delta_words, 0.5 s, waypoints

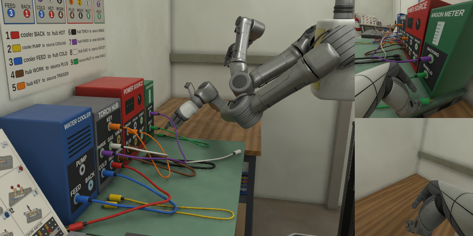R 264 214 1842, -41 91 -12, -21 3 98, 18, tips 15 27 134, 16 75 136, 7 47 80, -11 43 71. L -37 449 1495, -63 75 22, 31 -2 95, 10, tips 16 -32 134, 16 -70 136, 7 -47 80, -11 -43 71. Base. Camera 507, 0 27 96, 100 0 0

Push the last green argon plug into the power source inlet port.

R right 0 tipaway 0t500500500i500500500m500500500r500500500 L left 32 down 40 away 5 tipright 1 open 1t500500500i500500500m500500500r500500499 B500500500
